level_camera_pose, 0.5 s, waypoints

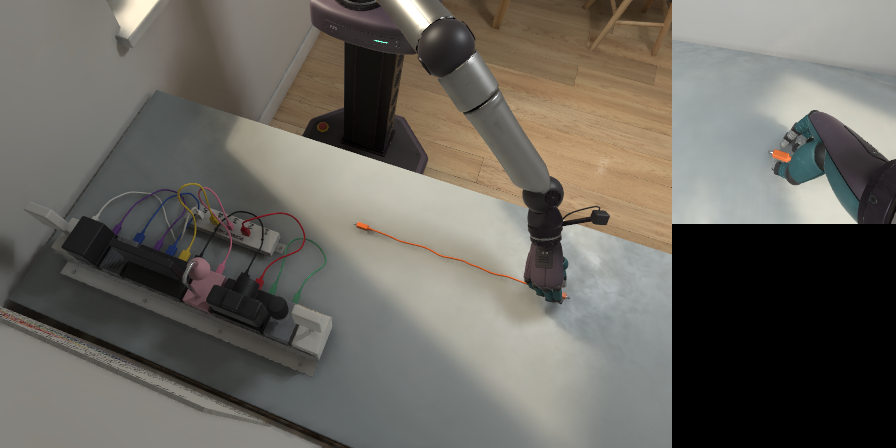R 480 993 302, 51 84 -20, -36 0 -93, 12, tips 14 28 125, 15 66 126, 6 44 75, -10 40 66, -21 39 59. Base. Camera 1797, -1 90 43, 100 1 0
R620748325551584480464500407012t500500500i500500500m500500500r500500500l500500500 B500500500

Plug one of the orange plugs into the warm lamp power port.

R620751325551584480464500407010t500503500i500497500m500500499
